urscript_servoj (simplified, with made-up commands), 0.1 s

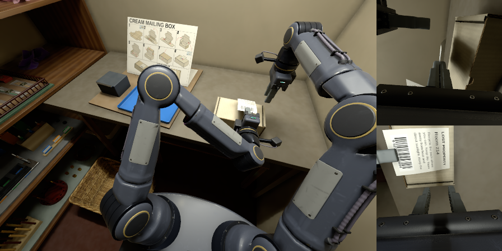R joints -17 40 -6 51 -16 93 -78, 573 -166 153, 0 0 -100, 100 0 0, 34. L joints -25 52 39 111 49 -91 -146, 493 -96 124, 99 -1 -14, -14 0 -99, 0. Torso joints 359. Base. Head 16 52. Camera 45 20 546, 59 17 -79, 28 -96 0
right: servoj([-0.3007, 0.6913, -0.1018, 0.8937, -0.2804, 1.6317, -1.3550])
right: rq_move(177)
left: servoj([-0.4318, 0.9118, 0.6828, 1.9408, 0.8556, -1.5925, -2.5569])
left: rq_move(255)
set_torso([0.359])
set_base([0.000, 0.000, 0.0000])
set_head([0.2788, 0.9073])

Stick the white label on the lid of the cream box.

right: servoj([-0.3031, 0.6924, -0.1015, 0.8966, -0.2803, 1.6289, -1.3513])
left: servoj([-0.4293, 0.9415, 0.6691, 1.9369, 0.8597, -1.5812, -2.5425])
set_base([0.000, 0.000, 0.0001])
